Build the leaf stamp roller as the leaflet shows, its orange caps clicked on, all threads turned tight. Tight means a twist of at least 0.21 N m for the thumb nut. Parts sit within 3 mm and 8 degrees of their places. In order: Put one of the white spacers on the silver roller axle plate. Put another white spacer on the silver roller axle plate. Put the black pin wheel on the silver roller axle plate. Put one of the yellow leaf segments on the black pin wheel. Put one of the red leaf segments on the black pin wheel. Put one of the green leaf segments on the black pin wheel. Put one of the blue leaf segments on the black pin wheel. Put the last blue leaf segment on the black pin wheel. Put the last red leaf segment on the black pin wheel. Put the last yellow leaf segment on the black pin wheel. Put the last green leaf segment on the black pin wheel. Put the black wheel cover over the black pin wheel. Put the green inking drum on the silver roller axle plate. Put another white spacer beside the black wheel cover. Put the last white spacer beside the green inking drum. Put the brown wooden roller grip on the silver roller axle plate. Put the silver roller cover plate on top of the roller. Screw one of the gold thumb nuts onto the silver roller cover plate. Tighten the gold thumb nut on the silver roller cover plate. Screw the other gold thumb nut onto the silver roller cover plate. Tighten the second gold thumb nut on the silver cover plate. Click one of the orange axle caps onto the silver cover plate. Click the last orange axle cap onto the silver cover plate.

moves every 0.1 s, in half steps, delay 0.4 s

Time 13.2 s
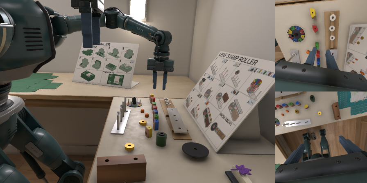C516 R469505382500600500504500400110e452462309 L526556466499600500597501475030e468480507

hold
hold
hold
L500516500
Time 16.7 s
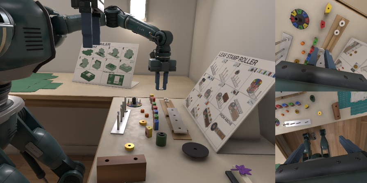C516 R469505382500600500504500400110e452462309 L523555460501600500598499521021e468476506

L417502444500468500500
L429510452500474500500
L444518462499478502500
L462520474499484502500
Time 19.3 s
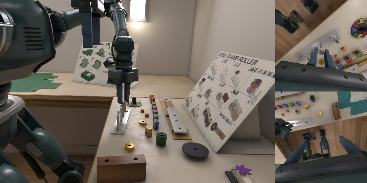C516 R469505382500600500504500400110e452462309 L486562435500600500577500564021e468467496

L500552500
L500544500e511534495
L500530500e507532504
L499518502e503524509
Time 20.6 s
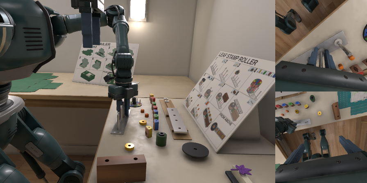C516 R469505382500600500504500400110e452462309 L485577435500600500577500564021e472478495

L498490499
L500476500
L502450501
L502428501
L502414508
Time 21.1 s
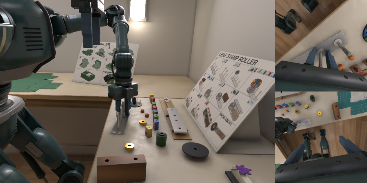C516 R469505382500600500504500400110e452462309 L485577436500600500577500564030e472478495

L504412519
L514442551
L526474580e465488566
L529494597500502500500
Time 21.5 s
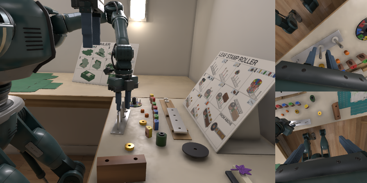C516 R469505382500600500504500400110e452462309 L486567436500600500577500564030e470473497

L529500599
L529506599
L530512595e464534565
L526526580502502501500e474540550
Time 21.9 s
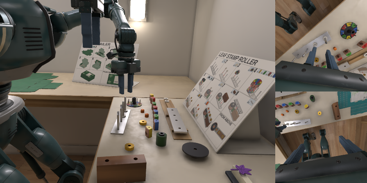C516 R469505382500600500504500400110e452462309 L488554446500600500577500564030e463467508

L519536561
L511534537
L505526518501500498500e497522512
L503514507
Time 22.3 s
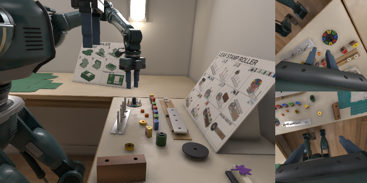C516 R469505382500600500504500400110e452462309 L494555467500600499578500563030e454471523

hold
hold
hold
hold
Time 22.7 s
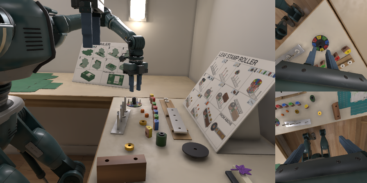C516 R469505382500600500504500400110e452462309 L497562476500600500578500562030e452477528

hold
L495514497500500500497
L493530496
L496542495500500500497
L499546497e508526498
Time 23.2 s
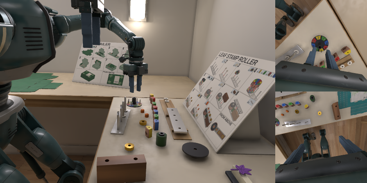C516 R469505382500600500504500400110e452462309 L497563476500600500578500562030e452478528

L498538499e507534500
L499524502e503528502
L502510501
hold
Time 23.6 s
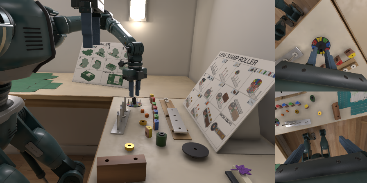C516 R469505382500600500504500400110e452462309 L496569475500600500578500562024e454480528

hold
hold
L500500500500500500476
hold
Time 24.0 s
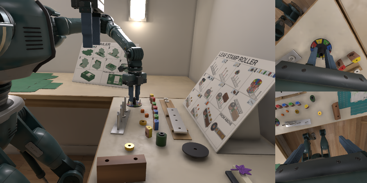C516 R469505382500600500504500400110e452462309 L496574475500600500578500562024e454485528

hold
hold
L500494500
L500482500
L500460500
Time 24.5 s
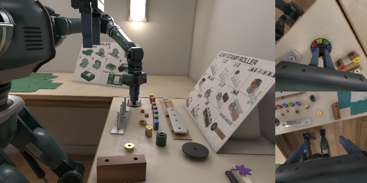C516 R469505382500600500504500400110e452462309 L496574475500600500578500562014e454485528

L497434501
L494414491
L491406474500502500500
L481426449e506460480
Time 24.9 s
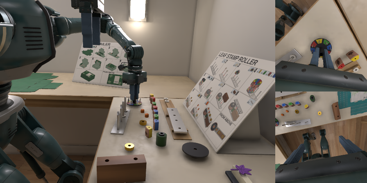C516 R469505382500600500504500400110e452462309 L496571475500600500578500562014e454485528

L471456422499502502500e524466461
L466488412
L468508415500502500500
L475520433500502500500
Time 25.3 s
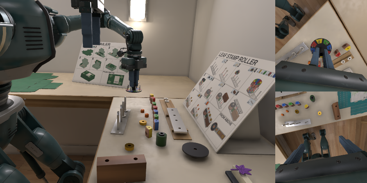C516 R469505382500600500504500400110e452462309 L495553472501600500579500562014e451478529

L483520457
L493514478
L496506492
hold
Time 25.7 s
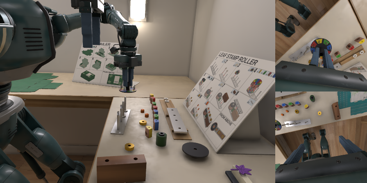C516 R469505382500600500504500400110e452462309 L488551454500600500580500560014e458473520

hold
L502500501
L502502501
L500506500500498500500
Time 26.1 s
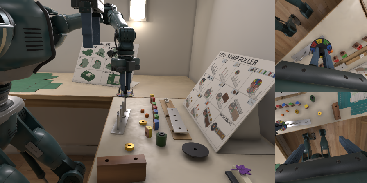C516 R469505382500600500504500400110e452462309 L487554449500600500580500560014e461474516

L500510500
L500512500
L500510500
L500510500
L500508500
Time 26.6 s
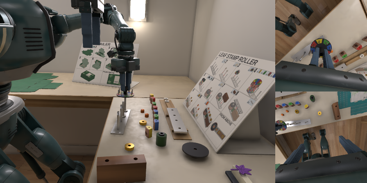C516 R469505382500600500504500400110e452462309 L487554450500600500579500561014e461474516

hold
hold
hold
L500510500
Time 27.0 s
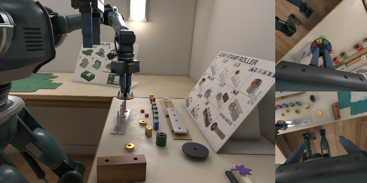C516 R469505382500600500504500400110e452462309 L487557450500600500579500561014e462475515

L500522500
L500536500
L500546500
L500548500e510520492
L500540500e510514490
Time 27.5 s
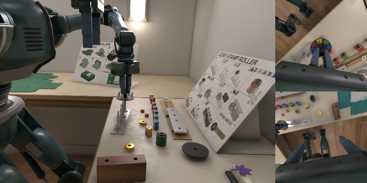C516 R469505382500600500504500400110e452462309 L487558450500600500579500561014e462476515

L500528500
L500516500
hold
hold
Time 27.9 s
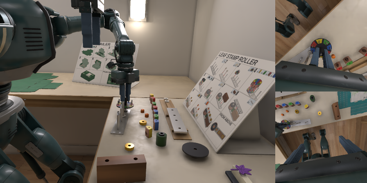C516 R469505382500600500504500400110e452462309 L487567450500600500579500561014e464480514

L500500500
hold
L500500500500500500510
hold
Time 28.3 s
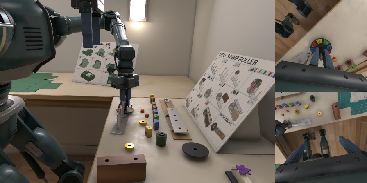C516 R469505382500600500504500400110e452462309 L487571450500600500579500561014e465482513

hold
hold
L500498500
L500486500
L500470500
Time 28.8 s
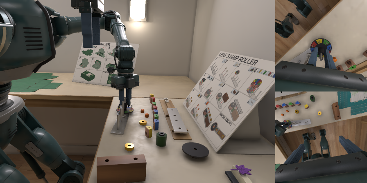C516 R469505382500600500504500400110e452462309 L487571450500600500579500561024e465482513

L500446500
L502426494500502500500
L516434462500510500500
L531458429501516503500
L541480407501520503500e541496412
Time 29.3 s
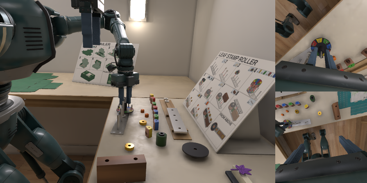C516 R469505382500600500504500400110e452462309 L487568450500600500579500561024e465481514

L543494401500522500500e539504403
L545500398498524499500e534514400
L545502398498524499500
L544506402501522498500
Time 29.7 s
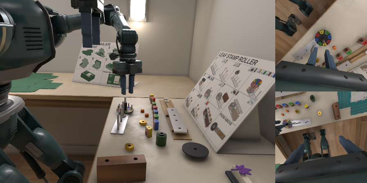C516 R469505382500600500504500400110e452462309 L490555442500600500583500556024e466475508

L542512403500522500500
L537528416498520499500
L531540436499518497500
L519540462499512497500
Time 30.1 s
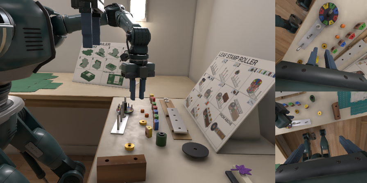C516 R469505382500600500504500400110e452462309 L500554421499600500591501541024e474478487

L510530482
L505516496498502499500
hold
hold
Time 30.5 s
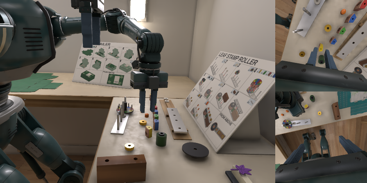C516 R469505382500600500504500400110e452462309 L508560403499600500596501527024e476486468

hold
L500510500500492500504
L500522500500486500500
L498534499500488500500
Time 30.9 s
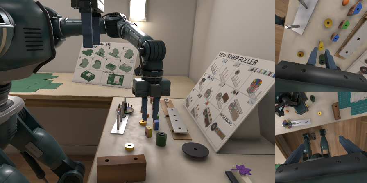C516 R469505382500600500504500400110e452462309 L509564401499600500597501524024e476489465

L498538499
L500532500
L502520501
L500510500
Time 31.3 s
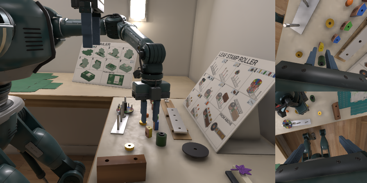C516 R469505382500600500504500400110e452462309 L509567401500600500595500530028e476490464

hold
hold
hold
L502500501500500500497
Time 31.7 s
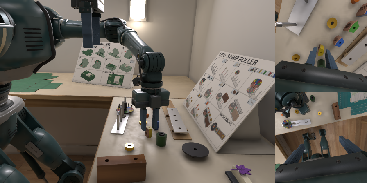C516 R469505382500600500504500400110e452462309 L509573401500600500595501531028e476494464

hold
L500500500500500500497
hold
L500500500500500500497
hold
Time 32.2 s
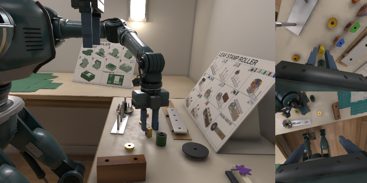C516 R469505382500600500504500400110e452462309 L509573401500600500595500531025e476494463

L500500500500500500497
hold
L500500500500500500497
hold
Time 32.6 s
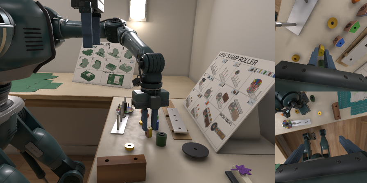C516 R469505382500600500504500400110e452462309 L509573401500600500595500531019e476494463

L500494500500500500497
L500482500
L500462500500494500500
L500440500500486500500
L497426508500466500500
L493424517500436500500
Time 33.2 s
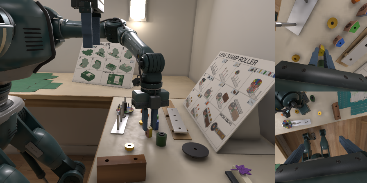C516 R469505382500600500504500400110e452462309 L509573401500600500595500531017e476494464

L486438534500418500500e496444538
L481454553499412502500e494444552
L480474566499410502500e491456567
L478486572501410503500e488464567
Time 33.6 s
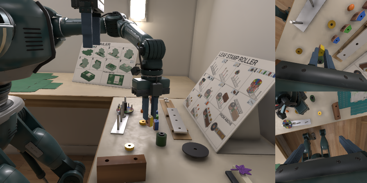C516 R469505382500600500504500400110e452462309 L509561401500600500590500543017e476487466

L477494574501410503500
L476498575500410500500
L477502574500412500500
L476502575499410502500
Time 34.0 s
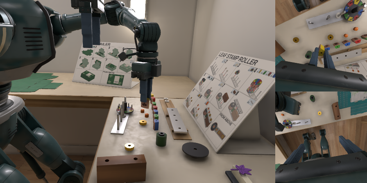C516 R469505382500600500504500400110e452462309 L505551411500600500547500588017e474475477

L475506572501410503500
L477512569501412503500
L481522560500420500500
L487532547500430500500
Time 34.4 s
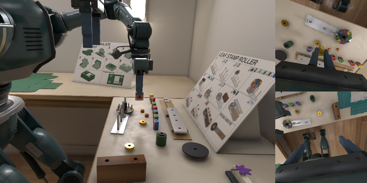C516 R469505382500600500504500400110e452462309 L500550427501600500483500598017e470469491

L493534529502450501500
L495526514502472501500e501500498
L497516505500488500500
L499508502500494500500
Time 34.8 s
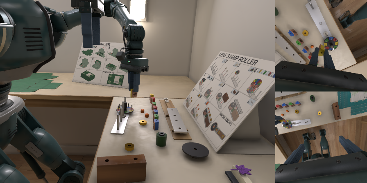C516 R469505382500600500504500400110e452462309 L495553442500600500427501568017e465465503

L500506500
hold
L500500500
hold
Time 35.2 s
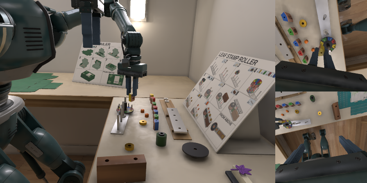C516 R469505382500600500504500400110e452462309 L493558446500600500412500548017e465466504

hold
L500502500
L501506498500502500500
L501510498
L500510500
L500510500
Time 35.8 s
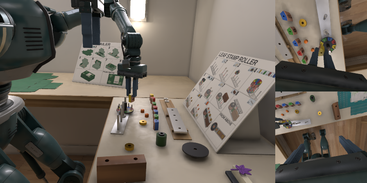C516 R469505382500600500504500400110e452462309 L493559446500600500412500547017e465466504

L498510499
L500510500
L500510500
L500512500
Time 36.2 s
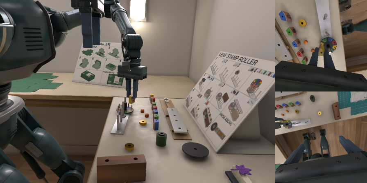C516 R469505382500600500504500400110e452462309 L493560446500600500412500548017e465467504

L500510500e503514507
L500510500e503518509
L500510500e502518511
L500510500
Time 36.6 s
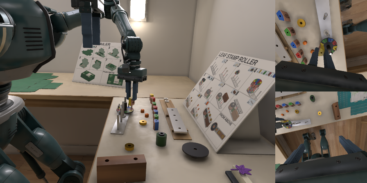C516 R469505382500600500504500400110e452462309 L493563446500600500412500548017e466468503

L501510498
L501510498
L500510500
L500510500
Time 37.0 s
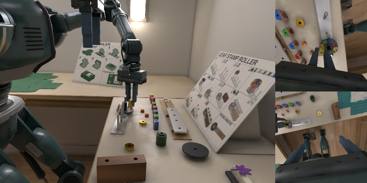C516 R469505382500600500504500400110e452462309 L493565446500600500412500548017e467471504

L500510500
L500508500
hold
hold
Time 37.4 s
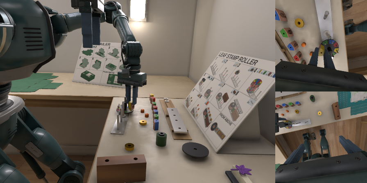C516 R469505382500600500504500400110e452462309 L493567446500600500412500548017e468473504

hold
L500500500500500500504
hold
L500494500
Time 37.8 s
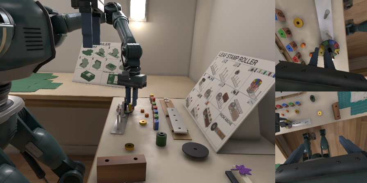C516 R469505382500600500504500400110e452462309 L493569446500600500412500548017e468474504

L500484500
L500464500
L502442501500498500500
L522438503500486500500
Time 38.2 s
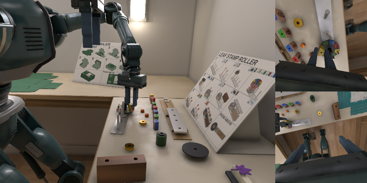C516 R469505382500600500504500400110e452462309 L493569446500600500412500548021e468474504

L554454505497468501500
L581478509499456502500
L590500510500454500500
L579520508500458500500
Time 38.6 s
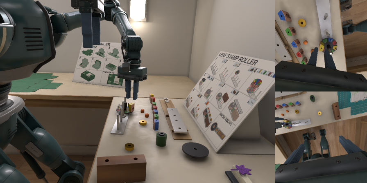C516 R469505382500600500504500400110e452462309 L494560446500600500411500546021e466470505

L560534507500462500500
L540538505500472500500
L521530502499484497500
L509518501
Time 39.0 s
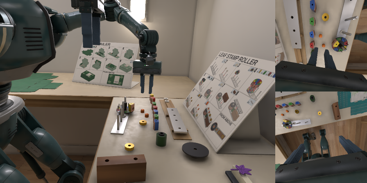C516 R469505382500600500504500400110e452462309 L511556448500600500401500517021e467471503

hold
L502502501500500500500
L500500500
hold
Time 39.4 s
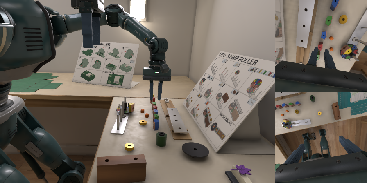C516 R469505382500600500504500400110e452462309 L518563449500600500400500499021e471476498

hold
L501512498500500500507
L501526498500502500500
L501536498
L501536498
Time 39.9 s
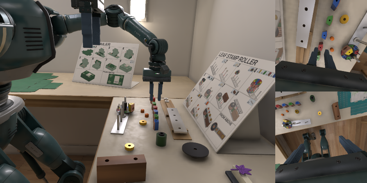C516 R469505382500600500504500400110e452462309 L518564449500600500400500499021e471477498

L500528500
L500520500
L500510500
L500504500
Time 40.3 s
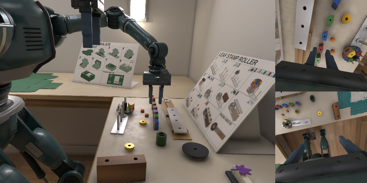C516 R469505382500600500504500400110e452462309 L518568449500600500400500500028e472480497

hold
hold
L500500500500500500497
hold
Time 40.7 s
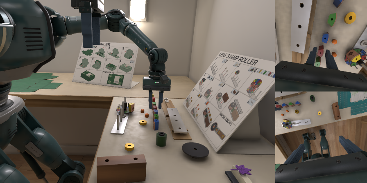C516 R469505382500600500504500400110e452462309 L518573449500600500400500500028e473482497

L500500500500500500497
hold
L500500500500500500497
hold
